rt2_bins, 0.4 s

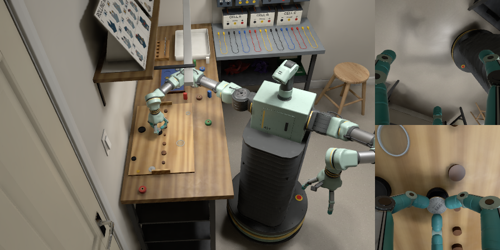R 245 -652 34, 0 0 -100, 12 99 0, 28, tips 0 -23 133, 19 11 132, -19 10 132. L 404 304 213, 0 0 -100, 0 -100 0, 142, tips 0 82 147, 71 -41 147, -71 -41 147. Base. Camera 1336 245 1451, -60 -38 -71, -48 88 -6

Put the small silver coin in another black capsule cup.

0 127 128 120 128 128 128 232 128 128 128 128 128 128 128 128 128 128 128 128 128 128 128 0 128 128 128 128 128 128 128 128 128 128 128 128
